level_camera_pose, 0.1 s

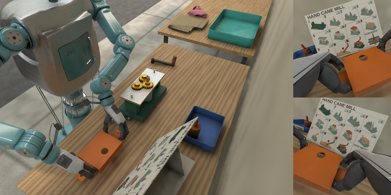R -224 730 383, 21 91 35, 81 3 -59, 54, tips 14 13 124, 21 82 125, 4 82 125. L -137 732 527, -20 91 -36, -90 -4 43, 54, tips 13 -12 124, 21 -82 125, 4 -81 125. Base. Camera 797, 1 69 72, 100 -1 0
R444683346521591535581503441054t500500500i500500500m500500500 L466683382480591464410496543054t500500500i500500500m500500500 B500500500

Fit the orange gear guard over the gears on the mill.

R445671347521591536582504442055t507498501i503499500 L465671381479591463410496543054t510500500i502500500
